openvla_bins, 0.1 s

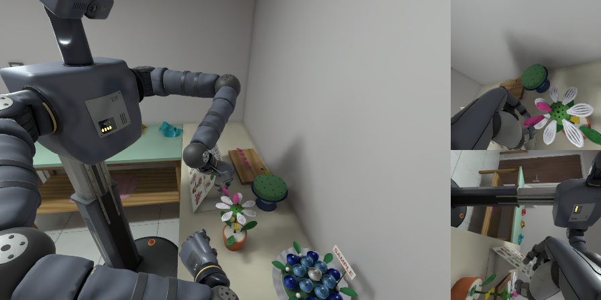R -54 266 549, 26 14 95, -85 -43 30, 18, tips 15 24 124, 15 70 125, 6 44 74, -10 40 66, -22 39 59. L -5 138 728, -3 81 58, -69 40 -60, 5, tips 15 -31 124, 16 -58 126, 7 -44 70, -10 -41 63, -22 -39 57. Base. Camera 802, 5 -84 -53

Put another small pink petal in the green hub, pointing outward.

128 128 128 128 128 128 46 128 128 128 128 128 128 128 128 128 128 128 128 128 128 128 127 132 133 131 123 124 0 128 128 128 128 128 128 128 128 128 128 128 128 128 128 128 128 128 128
